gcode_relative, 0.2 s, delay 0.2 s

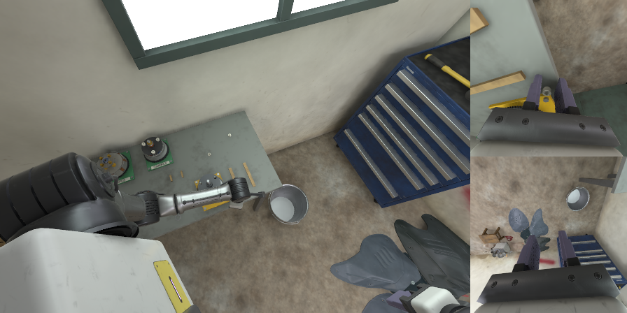R 399 -230 429, 1 0 -100, 16 99 1, 35. L 312 208 17, -5 5 -100, -70 -72 0, 26. Base. Head 54 65. Camera 195 49 899, 25 34 -91, 81 -58 0

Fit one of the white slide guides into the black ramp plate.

T2 G91 G1 X-0.4 Y-0.6 Z-0.4 A0.0 B0.0 C0.0 S12.6
